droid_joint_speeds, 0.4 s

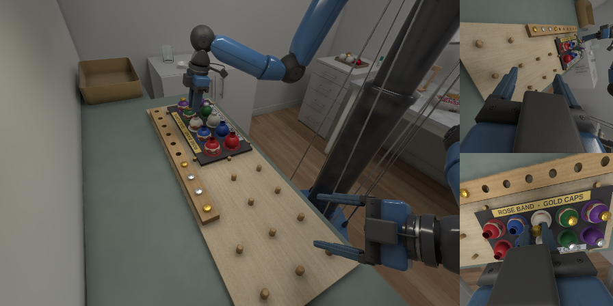R joints 33 10 102 3 -103 -18, 458 -445 126, 17 -4 -98, -24 -97 0, 23. L joints 10 14 87 55 -97 -36, 545 110 167, 12 -81 -58, -64 -51 57, 75. Torso joints 808. Base. Camera 836 129 511, -53 -53 -66, -74 67 7

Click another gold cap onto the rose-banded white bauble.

[0.07, -0.03, 0.00, 0.01, 0.03, -0.07, 1.00, 0.00, 0.00, 0.00, 0.00, 0.00, 0.00, 0.20, 0.000, 0.000, 0.000, 0.000]
